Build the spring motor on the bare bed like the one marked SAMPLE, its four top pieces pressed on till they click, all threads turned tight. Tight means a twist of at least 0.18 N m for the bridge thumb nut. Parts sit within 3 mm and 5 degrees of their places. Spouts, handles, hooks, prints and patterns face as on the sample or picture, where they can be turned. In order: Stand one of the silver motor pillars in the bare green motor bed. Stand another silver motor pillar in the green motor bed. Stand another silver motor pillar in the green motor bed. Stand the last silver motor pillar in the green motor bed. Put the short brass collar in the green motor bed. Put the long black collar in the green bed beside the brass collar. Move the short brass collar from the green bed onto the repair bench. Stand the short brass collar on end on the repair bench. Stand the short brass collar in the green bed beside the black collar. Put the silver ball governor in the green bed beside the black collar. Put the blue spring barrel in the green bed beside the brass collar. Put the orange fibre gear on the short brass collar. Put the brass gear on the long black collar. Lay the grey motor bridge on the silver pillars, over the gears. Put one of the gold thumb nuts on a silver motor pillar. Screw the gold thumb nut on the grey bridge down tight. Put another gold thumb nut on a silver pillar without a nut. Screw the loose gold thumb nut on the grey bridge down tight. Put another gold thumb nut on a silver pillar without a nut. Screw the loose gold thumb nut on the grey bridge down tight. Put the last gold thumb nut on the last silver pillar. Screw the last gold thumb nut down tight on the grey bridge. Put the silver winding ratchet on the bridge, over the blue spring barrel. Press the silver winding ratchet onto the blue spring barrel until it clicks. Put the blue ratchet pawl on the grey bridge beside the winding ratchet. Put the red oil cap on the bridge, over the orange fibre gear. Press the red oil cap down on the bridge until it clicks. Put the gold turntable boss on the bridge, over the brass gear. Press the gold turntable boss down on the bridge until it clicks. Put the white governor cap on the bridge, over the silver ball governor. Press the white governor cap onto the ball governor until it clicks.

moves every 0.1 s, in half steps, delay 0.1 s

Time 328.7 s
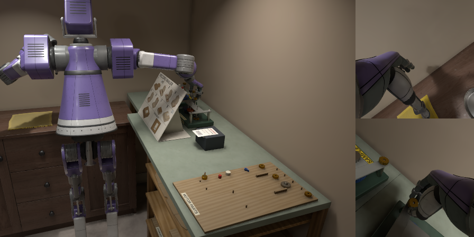C523 R535651698499600500591501542019t514530624i524564625m507565625r490541558e513579616 L315617705500600500526500404096t515512623i521394624m504394625r487393622e280604628

R501500502499610498500t502511497i499495498m499495498r499501499
R501500502497610499500
R500500500497610499500t502511497i499496499
R502500499498608501500t503513496i499495499
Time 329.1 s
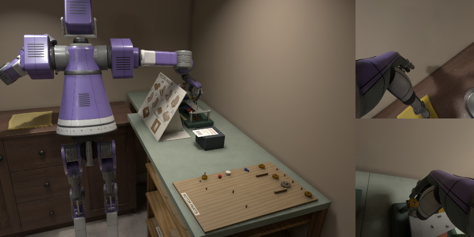C523 R536651699499600500595501468019t514530624i524563625m506565625r489543556e510577636 L315617705500600500526500404096t515512623i521394624m504394625r487393622e280604628

R502500499500608500500t503515496i499494499m500494498e459492598
R500500500499598498500i499494498
R501498502499580498500t501511497i499495499m500496499
R500500500500552500500t500503499i500498499m500498499
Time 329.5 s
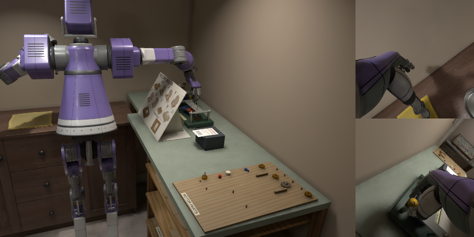C523 R536651699500600500549500413019t515530624i524564625m506565625r489543556e502576655 L315617705500600500526500404096t515512623i521394624m504394625r487393622e280604628

R502500499500518500500t500499500i500501500m500500499
R501500497500474500500t500498500i500501500m500501500
R501500497500438500500t500498500i500502500m500502500
R499500498500410500500
